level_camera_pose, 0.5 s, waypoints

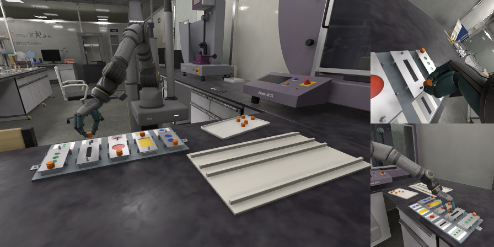R -322 247 588, -5 100 -4, -74 -6 -67, 10, tips 13 29 104, 18 53 105, 4 49 104. Base. Camera 1112, 0 35 94, 100 1 0
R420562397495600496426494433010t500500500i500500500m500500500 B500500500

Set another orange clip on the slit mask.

R419564397495600495426493434000t501507498i499493498m500498499
